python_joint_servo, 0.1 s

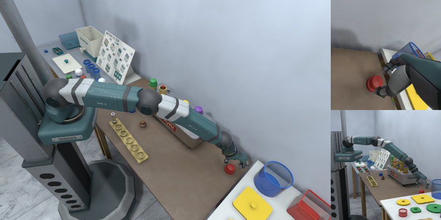R joints 18 81 42 20 0, 798 -223 66, 0 0 -100, 95 -31 0, 54, tips 15 13 125, 24 81 126, 6 81 125. Torso joints 701. Camera 330 -589 900, 17 68 -72, 98 -18 6
arm.servo_j([0.314, 1.417, 0.739, 0.341, 0.000])
arm.gripper.move(0.054)
arm.move_thumb(0.015, 0.013, 0.125)
arm.move_index(0.024, 0.081, 0.126)
arm.move_middle(0.006, 0.081, 0.125)
torso.move(0.701)

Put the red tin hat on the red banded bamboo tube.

arm.servo_j([0.314, 1.418, 0.739, 0.341, 0.000])
arm.gripper.move(0.050)
arm.move_thumb(0.015, 0.017, 0.125)
arm.move_index(0.024, 0.079, 0.126)
arm.move_middle(0.006, 0.078, 0.125)
